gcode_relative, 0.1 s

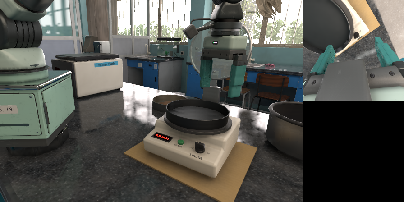R 566 -176 243, 0 0 -100, 34 -94 0, 94. Camera 368 -636 355, 6 95 -31, 100 -6 1

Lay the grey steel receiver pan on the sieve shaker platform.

M2
